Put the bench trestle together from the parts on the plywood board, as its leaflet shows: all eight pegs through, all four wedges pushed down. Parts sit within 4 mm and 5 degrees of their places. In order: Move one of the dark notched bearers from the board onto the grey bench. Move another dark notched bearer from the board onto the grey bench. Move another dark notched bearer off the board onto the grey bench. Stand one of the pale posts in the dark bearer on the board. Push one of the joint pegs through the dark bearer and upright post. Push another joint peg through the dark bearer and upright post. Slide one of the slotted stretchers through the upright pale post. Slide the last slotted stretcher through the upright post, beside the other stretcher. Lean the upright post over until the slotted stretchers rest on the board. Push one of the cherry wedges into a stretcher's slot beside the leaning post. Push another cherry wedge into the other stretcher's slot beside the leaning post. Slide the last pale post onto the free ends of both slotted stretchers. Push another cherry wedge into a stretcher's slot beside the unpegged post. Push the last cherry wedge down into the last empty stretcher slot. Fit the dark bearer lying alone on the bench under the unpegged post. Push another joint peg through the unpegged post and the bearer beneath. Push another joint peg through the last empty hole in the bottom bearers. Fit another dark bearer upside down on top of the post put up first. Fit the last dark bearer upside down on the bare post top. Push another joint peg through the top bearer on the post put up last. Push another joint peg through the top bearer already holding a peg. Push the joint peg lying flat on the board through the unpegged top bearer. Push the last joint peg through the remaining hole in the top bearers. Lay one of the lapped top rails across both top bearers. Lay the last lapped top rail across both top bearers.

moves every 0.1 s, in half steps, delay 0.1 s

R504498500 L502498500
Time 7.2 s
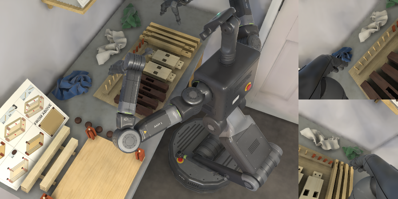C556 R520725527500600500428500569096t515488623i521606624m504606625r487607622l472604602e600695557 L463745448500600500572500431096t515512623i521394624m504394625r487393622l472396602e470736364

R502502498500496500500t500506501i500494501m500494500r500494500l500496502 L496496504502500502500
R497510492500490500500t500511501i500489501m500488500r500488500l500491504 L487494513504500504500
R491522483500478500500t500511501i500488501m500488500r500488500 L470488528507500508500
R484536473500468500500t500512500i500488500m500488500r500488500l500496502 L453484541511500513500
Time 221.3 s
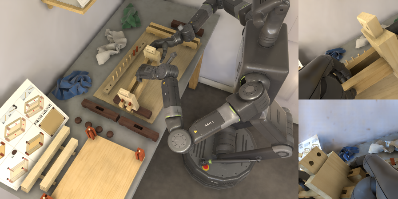C556 R498761492455539420412498548074t515501625i521591626m504591625r487591622l473590609e593733576 L488764464492596526587519455015t515468624i521439626m504438625r488438621l473443608e525746365

hold
hold
Rt501515501i500493501m500496500r500498500
Rt499500500i500499500m500499500r500500501
Rt500499500i500501500m500501500r500501500l500501500
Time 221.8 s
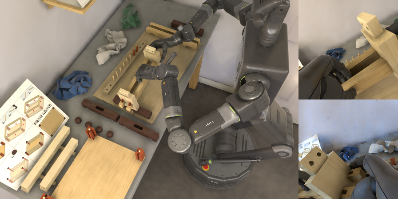C556 R497761492455539420412498548076t514500625i521591626m503592625r487592622l473590609e593734576 L488764464492596526587519455015t515469624i521439626m504438625r488438621l473443608e525746365

Rt501499500i500502500m500502500r500502500l500502500
Rt501499500i500502500m500503500r500503500
Rt501498500i500502500m500503500r500503500l500502499
Rt500495500i500505500m500506500r500507500l500508497
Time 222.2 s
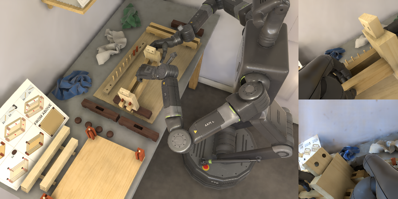C556 R498761492455539420412497548081t515498625i521594626m503595625r487594622l473590609e592734576 L488765464492596526587519455015t515469624i521439626m504438625r488438621l473443608e525746365

Ri500505500l499510496
Rt500498500m501504500
Ri500501500
hold
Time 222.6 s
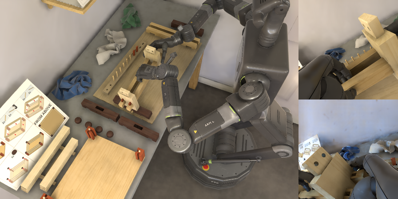C556 R498761492455539420412498548090t515494625i521599626m504600625r487600622l472600605e592734576 L488765464492596526587519455015t515469624i521439626m504438625r488438621l473443608e525746365

Lt503476491m500506497
hold
R502498500
R504496506
R511490513
R518484523
R522476533
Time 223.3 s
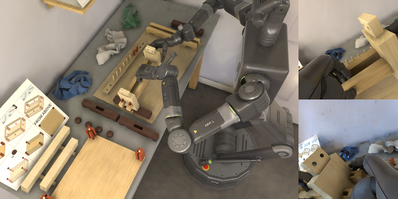C556 R499760494455539420412498548090t515494625i521599626m504600625r487600622l472600605e595732578 L488764464492596526587519455015t515469624i521439626m504438625r488438621l473443608e525746365

R525470538
R523466537
R518468529
R513472517
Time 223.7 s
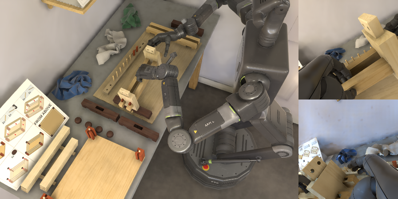C556 R503755501455539420412498548090t515494625i521599626m504600625r487600622l472600605e603727581 L488764464492596526587519455015t515469624i521439626m504438625r488438621l473443608e525746365

R509480507
hold
hold
hold
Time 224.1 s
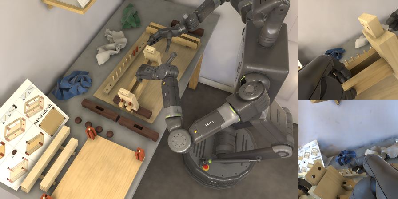C556 R504752503455539420412498548090t515494625i521599626m504600625r487600622l472600605e604725582 L488764464492596526587519455015t515469624i521439626m504438625r488438621l473443608e525746365

Rt500499500i500501500m500499500
Rt500498500i498502500m500485499r500493500l501498501
Rt500496499i496504499m500462486r501464493l502480505
Rt500496499i495504499m501450463r502445471l506450496
Rt501496499i497503499m502465456r503453454l507443468
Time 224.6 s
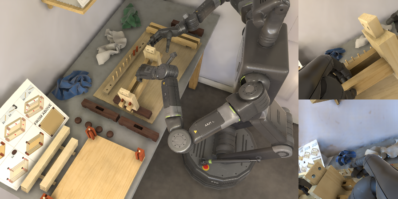C556 R504752503455539420412498548076t515490624i517604625m505559608r488561612l475574609e604725582 L488764464492596526587519455015t515469624i521439626m504438625r488438621l473443608e525746365

Ri498502499m501484471r501479455l504465452
Rm501496489r501496474l502490465
Rt500499500m500498493l499502485
Rl500501496
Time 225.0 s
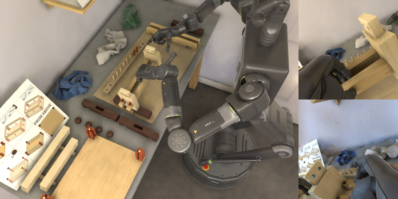C556 R504752503455539420412498548072t515488623i515605624m506544578r490540567l479538563e604725582 L488764464492596526587519455015t515469624i521439626m504438625r488438621l473443608e525746365

R496500504504502498500t500505502i500490502r500500499l500501497
R489508515510502495500t500511502i500484502l501500498
R474520532517502489500t500512501i500485501 L502496500
R457536551527504482500t500511500i500489500 L504498500498500502500
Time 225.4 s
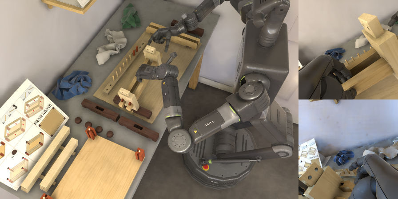C556 R501754506456545423413498549054t516498625i515590626m506543574r490540566l479539560e603723582 L488764464492596526587519455015t515469624i521439626m504438625r488438621l473443608e525746365

R442548568536506475500t500509500i500489500e447440490 L504500502496500502500
R431558581544508471500t499511500i500489500 L504500504496500504500
R428562587548508469500t500511500i500489500 L506502506496500504500
R426564589548508467500t500509500i500488500 L509502507494500504500
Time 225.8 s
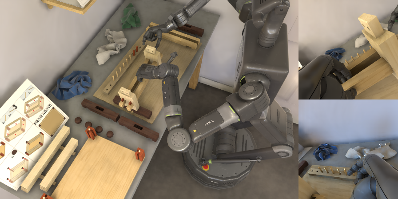C556 R489767522463571440415500552034t515511625i515577626m506543574r490540566l479539560e591711579 L489766465490597524587520455015t515469624i521439626m504438625r488438621l473443608e524747366

R430562585546508469500t500509500i500487500 L509504507492500505500
R435556577542508471500t500509500i500494500e410462446 L509504507492498505500
R448546562536506475500t500510500i500494500e424484451 L509504507492498505500
R461530545527504484500t500511500e450502465 L509504509492500505500
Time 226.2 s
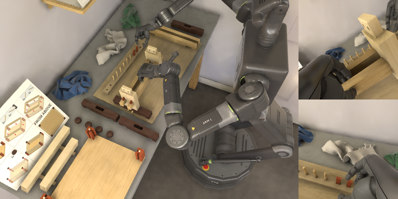C556 R476779539477591464417501556017t515522625i515566626m506543574r490540566l479539560e575704569 L490768467488598519587519454015t515469624i521439626m504438625r488438621l473443608e523748370

R480518523515504491500t500506499i501490498r500500499e473516482 L509502507492500507500
R493506511t500502499i500499499r500501500e485512491 L509502509494500506500
Rt500502500r500500501e494506496 L511504507494500504500
R504498498502500500500r500500501 L509504507494500504500
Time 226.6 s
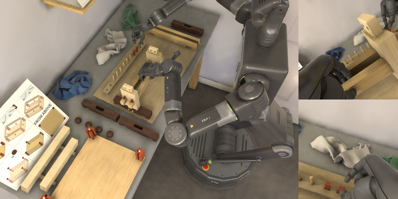C556 R473782543481594471418501558009t515528624i516562625m506543574r490540566l479539560e572706567 L491770469485598514586520453015t515469624i521439626m504438625r488438621l473443608e522748373

L506504506492500505500
R502498498 L506504506494500504500
L506502506494500504500
L506500504
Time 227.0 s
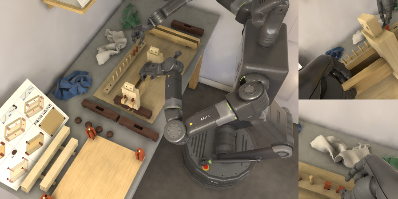C556 R473782543481594472418501557008t515530625i516563625m506543574r490540566l479539560e571706567 L492772470483598510585520452015t515469624i521439626m504438625r488438621l473443608e522748376

L504498504
L504500502498500502500
L504500502
hold
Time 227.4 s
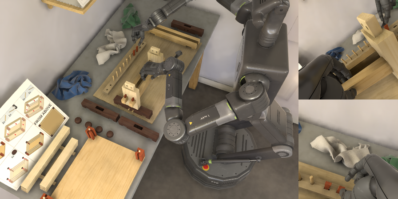C556 R473782542481594472418501557008t515530625i516563625m506543574r490540566l479539560e571706567 L492772470481598508585520451015t515468624i521439626m504438625r488438621l473443608e521748377

hold
L502500500
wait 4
R502498500
hold
hold
R502500500
R502506500 Li499513495m500505498
R502514500
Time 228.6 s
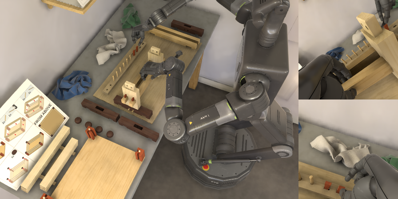C556 R473782543481594472418501557008t515530625i516563625m506543574r490540566l479539560e571707567 L492772470481598508585520451015t515469624i521439626m504438625r488438621l473443608e521748377

R502520500498500500500
R502522500
R502522500498498502500
R502518498
